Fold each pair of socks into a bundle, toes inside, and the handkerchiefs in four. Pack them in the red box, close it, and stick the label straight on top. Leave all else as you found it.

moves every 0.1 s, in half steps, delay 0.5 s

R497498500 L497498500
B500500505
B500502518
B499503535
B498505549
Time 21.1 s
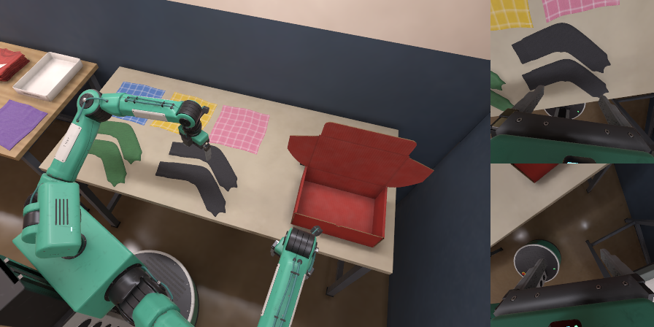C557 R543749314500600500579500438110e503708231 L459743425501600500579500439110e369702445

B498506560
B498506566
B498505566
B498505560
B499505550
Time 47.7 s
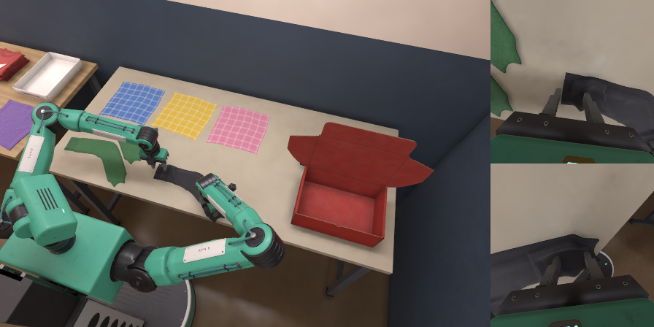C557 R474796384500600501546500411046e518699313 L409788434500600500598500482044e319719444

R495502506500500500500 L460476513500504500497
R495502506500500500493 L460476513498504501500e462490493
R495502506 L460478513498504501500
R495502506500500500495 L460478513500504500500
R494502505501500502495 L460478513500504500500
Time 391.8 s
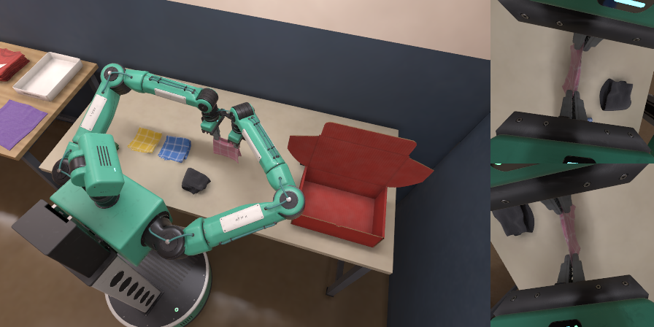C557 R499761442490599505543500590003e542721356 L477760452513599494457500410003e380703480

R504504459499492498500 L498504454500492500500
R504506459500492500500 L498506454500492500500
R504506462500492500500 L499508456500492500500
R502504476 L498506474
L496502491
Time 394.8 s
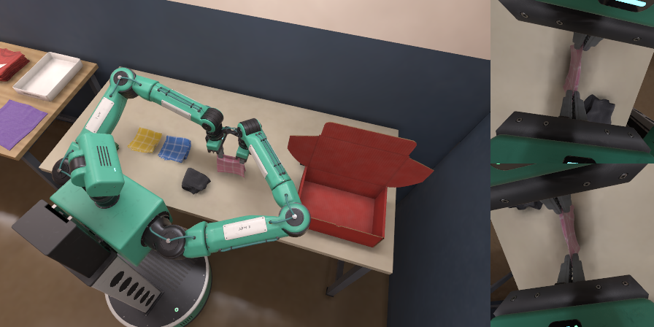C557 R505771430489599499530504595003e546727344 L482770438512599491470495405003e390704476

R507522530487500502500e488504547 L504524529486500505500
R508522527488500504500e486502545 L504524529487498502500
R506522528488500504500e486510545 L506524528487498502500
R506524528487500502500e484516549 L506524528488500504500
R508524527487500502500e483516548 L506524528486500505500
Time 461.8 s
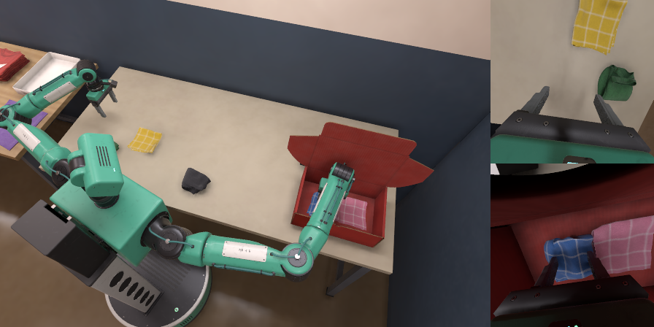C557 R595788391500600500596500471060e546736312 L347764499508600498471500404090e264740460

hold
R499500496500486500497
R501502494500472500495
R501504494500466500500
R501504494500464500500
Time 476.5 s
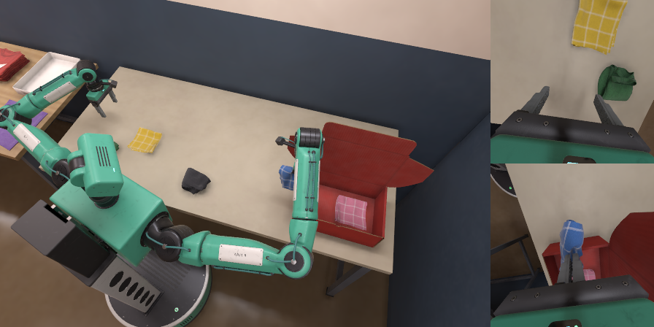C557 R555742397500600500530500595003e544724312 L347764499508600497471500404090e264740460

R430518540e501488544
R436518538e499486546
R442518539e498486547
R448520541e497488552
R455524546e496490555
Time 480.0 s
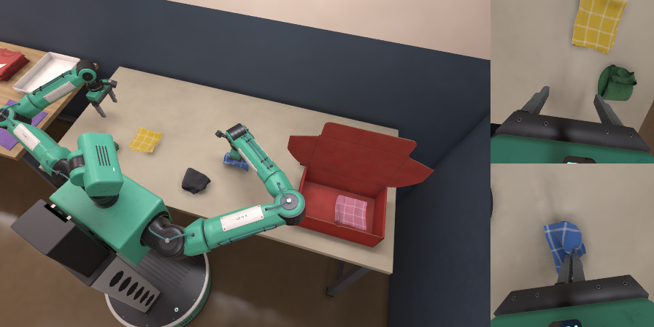C557 R502787444506598518529481594003e544726353 L347764499509600497471500404090e264740460

R494510479516500495500
R496510481516500495500
R497510482516500495500
R497508482514500495500
R496506488509500498500
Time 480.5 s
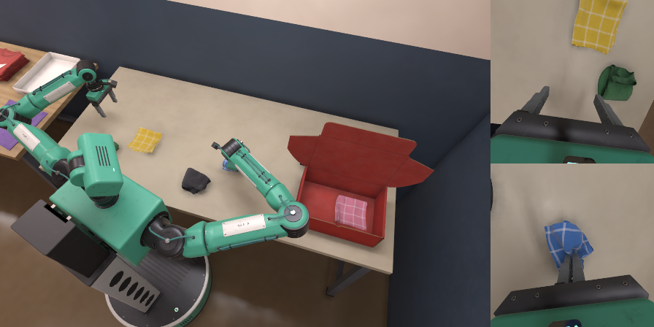C557 R500791439510594533528465590003e546729344 L347764499509600497471500404090e264740460

R499502496504500499500
hold
hold
R498488494
R498476491
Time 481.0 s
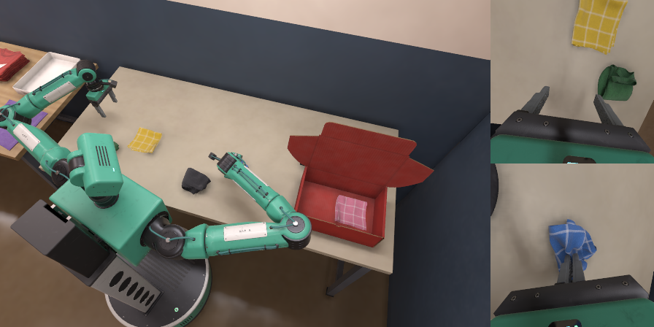C557 R499793434515587546526451583003e547733336 L347764499509600497471500404090e264740460

R499474488
R500482483
R499490476498500501500
R498496471
R496498468497500500500
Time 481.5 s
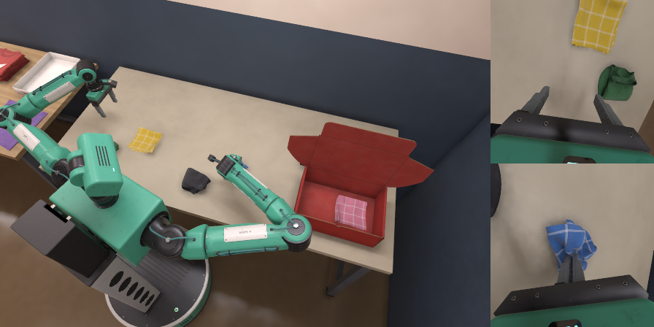C557 R499793433515586548526449582003e547733335 L347764499508600497471500404090e264740460

R496500465
R498504467498500501500
R499508468497500502500
R498512471494500502500e500500483
R498514474e498498487
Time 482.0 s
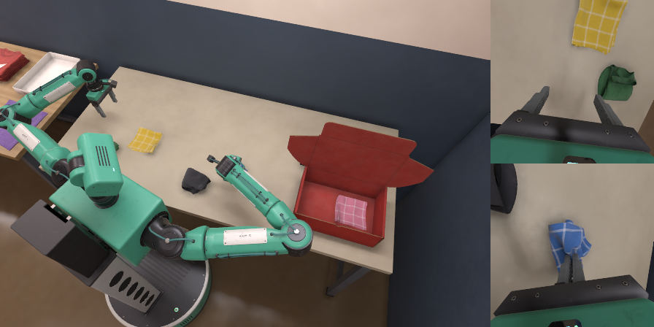C557 R498789429514587547526451583003e547732330 L347764499509600497471500404090e264740460

R498510484497500500500e501504492
Re502502499
hold
hold
hold
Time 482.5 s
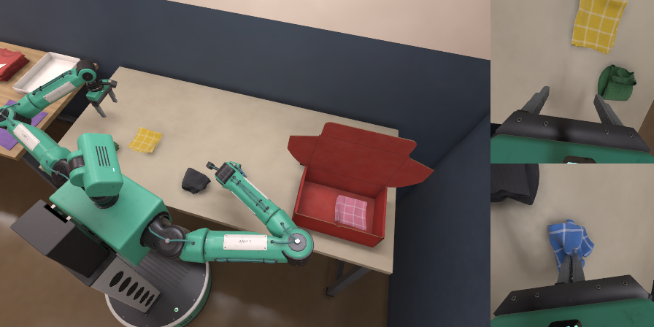C557 R497791420514588545526453584003e547733323 L347764499509600497471500404090e264740460

hold
R500500497
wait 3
R504472502493494500500
R506442505484488502500
R505430506481486502500
R506434505480486500500
R508440504482484499500
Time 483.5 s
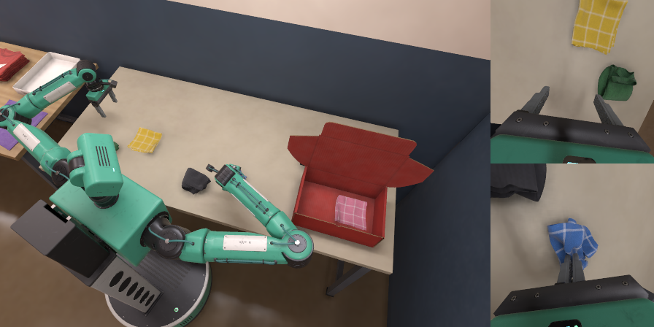C557 R497792418514589543526454585003e547734322 L347764499508600497471500404090e264740460

R508444501482484499500
R506450498484478499500e495472514
R508450497489470498500e495478506
R508454497492468499500e495482504
R509456496490468500500
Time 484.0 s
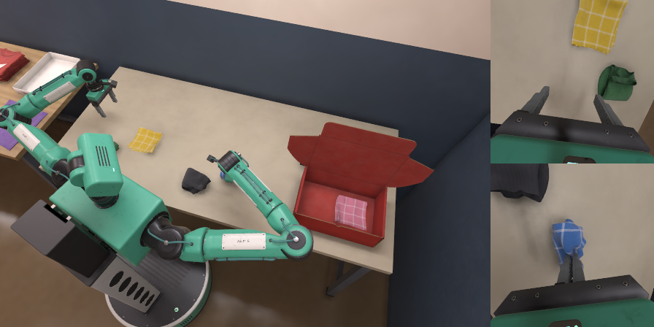C557 R499779420509594532518466592003e546727326 L347764499508600497471500404090e264740460

R510456497489468498500
R510456497490466497500
R511460494490466497500
R512462493492468499500
R512462493490468500500
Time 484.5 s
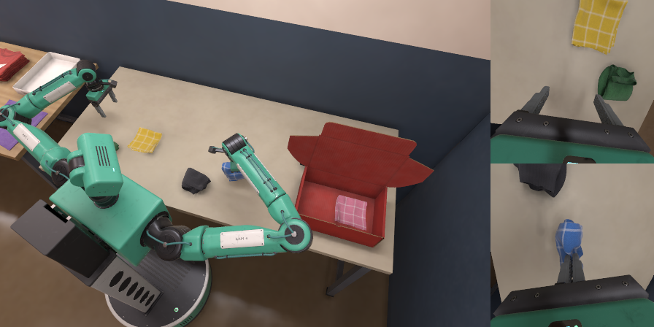C557 R501766420505598521496479598003e545720328 L347764499509600497471500404090e264740460

R514464492489466498500
R515468494490466497500e496486511
R517472492490468497500
R516474491490468497500
R516478491492470499500
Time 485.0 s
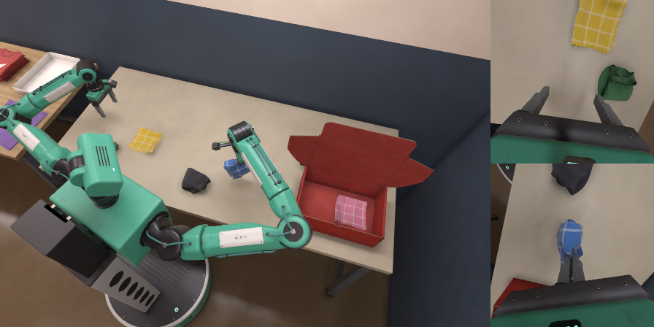C557 R504755419501599513466488593003e544717331 L347764499508600497471500404090e264740460

R510488493494482499500
R504496495497494500500
R500498497
hold
hold
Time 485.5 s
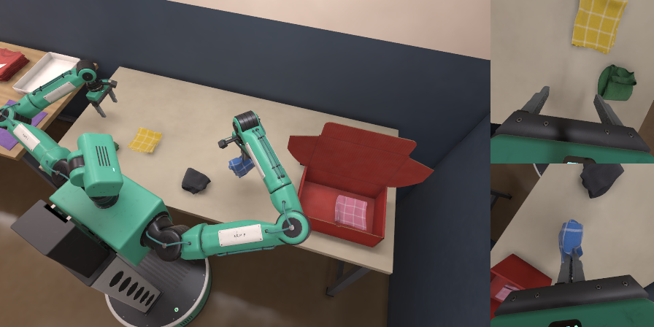C557 R508746418500600503438498579003e543715333 L347764499509600497471500404090e264740460

hold
hold
R487512510500514500500
R476526521500528500500
R472534526500534500500
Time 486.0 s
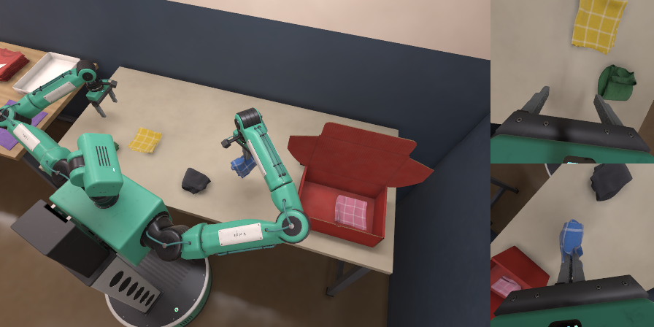C557 R509745417500600500432500574003e543714334 L347764499509600497471500404090e264740460

R472532526500534500500e496492528
R472532523500534500500e494490529
R472532523502534499500
R472534523503534500500
R471536524501534502500
R470538523500534500500
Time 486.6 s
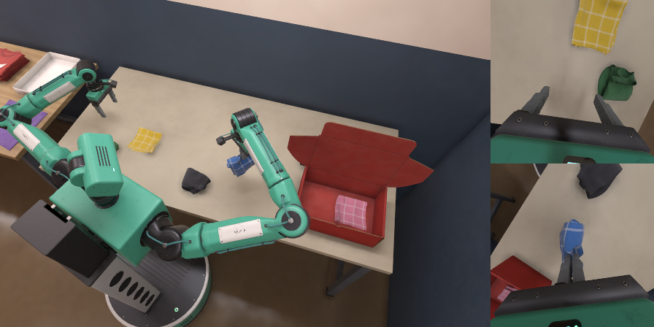C557 R505750421500600500446500584003e543714339 L347764499508600497471500404090e264740460

R467536522500534500500
R465538524500536500500e490494537
R467540522500536500500
R468540521500534500500
R470540520501534502500
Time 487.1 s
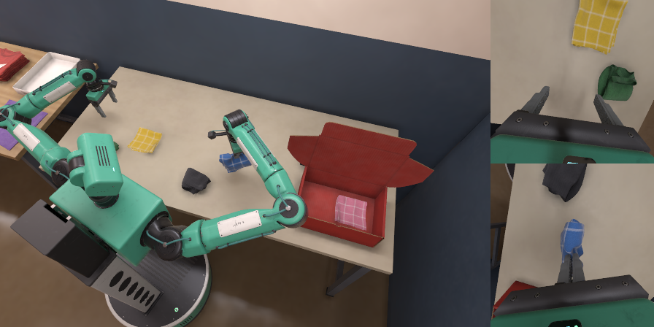C557 R498759428500600500475500597003e542713347 L347764499508600497471500404090e264740460

R476538521501534502500
R482536519500532500500
R489532518500520500500
R493528518
R496526518e494506522
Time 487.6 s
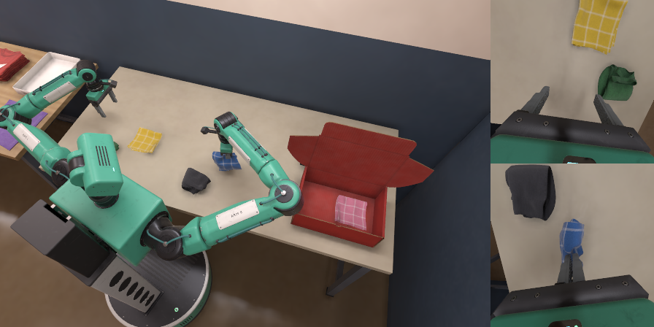C557 R489770435501600500508500600003e539713357 L347764499509600497471500404090e264740460

R499524518
R502522519
R502520519
R503518518
R505516516
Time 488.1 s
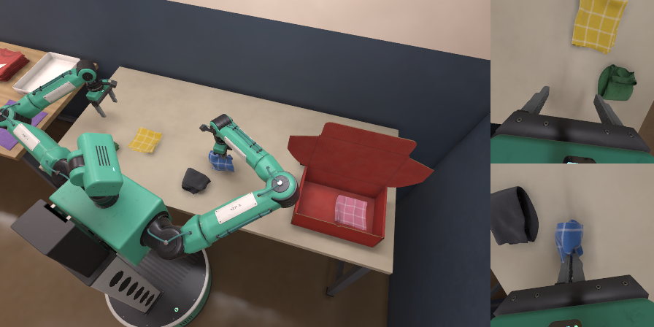C557 R484780441500600500529500596003e537715365 L347764500509600497471500404090e264740460

R506516515
R508514517
R506514515
R505514514
R506514511
